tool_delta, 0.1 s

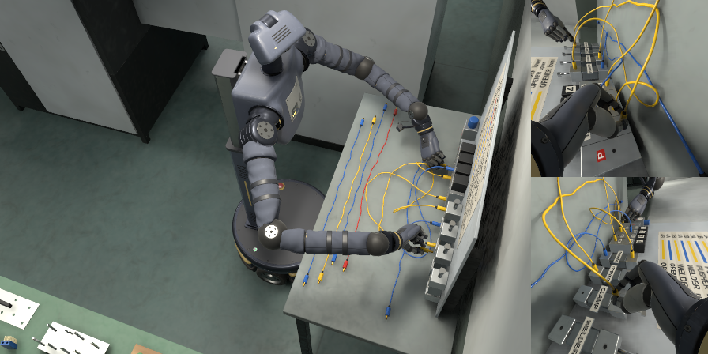R 341 1534 742, 67 70 -26, 37 -1 93, 1, tips 15 35 125, 16 59 126, 7 44 65, -10 42 57, -22 41 52. L 494 1639 1138, 66 71 -25, 36 0 93, 3, tips 16 -34 124, 16 -59 125, 7 -45 65, -10 -43 57, -21 -41 52. Base. Camera 1689, -9 82 56, 99 11 0

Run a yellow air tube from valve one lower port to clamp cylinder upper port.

R498500501499501499499t501509497i501490497m500500500r500500500l500500500 L497500502502499502497t501494498i501506498m500500500r500500500l500500500
